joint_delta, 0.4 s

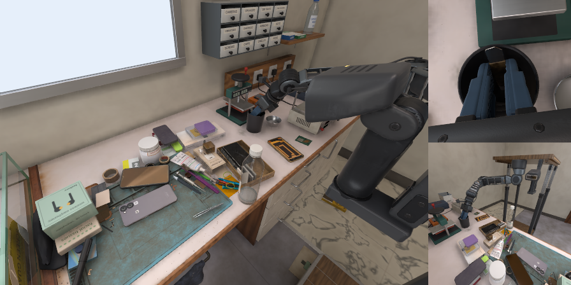R joints 71 83 -100 108 -121 57 42, 894 -163 85, 54 4 -84, 8 -100 1, 17. Torso joints 259. Camera 415 495 540, 60 -51 -62, -64 -77 1

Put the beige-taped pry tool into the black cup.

R500500500500500500500515
